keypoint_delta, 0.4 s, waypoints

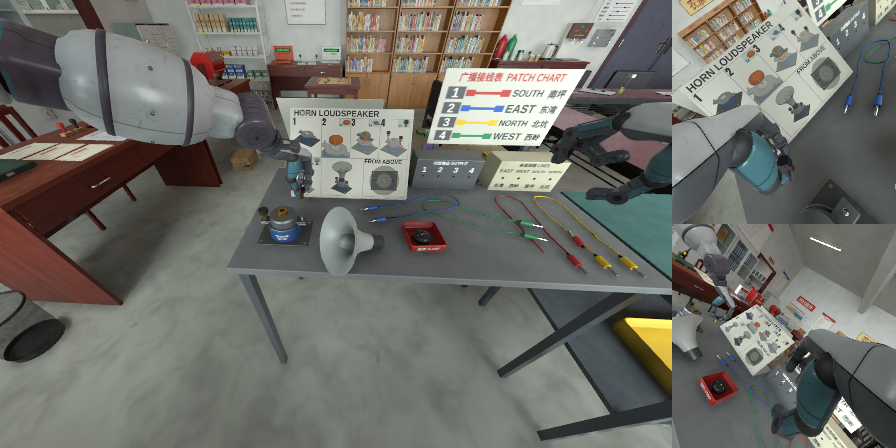R 423 197 353, -13 89 44, -47 -44 76, 38, tips 22 18 144, 22 98 145, 9 54 93. L -109 372 589, 0 100 -1, -40 -1 -92, 14, tips 22 -42 152, 31 -78 154, 5 -74 154. Base. Camera 1274, 0 66 75, 100 0 0

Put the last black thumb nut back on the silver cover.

R500500500502503497498499504t500501500i500500500m500500500 L504478479518499510481499487t504467485i498522491m501512494 B500500500
